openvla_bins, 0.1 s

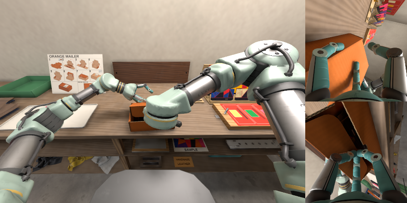R 1 65 483, -9 18 98, -81 56 -18, 0, tips 0 -6 146, 7 5 147, -6 6 147. L -22 -18 590, 88 32 34, 29 -94 16, 66, tips 0 41 146, 35 -22 147, -36 -20 146. Base. Head 0 37. Camera 452, 0 -79 -61

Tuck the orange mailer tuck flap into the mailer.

128 130 127 128 128 128 0 128 127 128 128 128 128 128 128 128 129 129 127 138 132 132 118 128 128 128 128 128 128 128 128 128 128 128 128 128 128
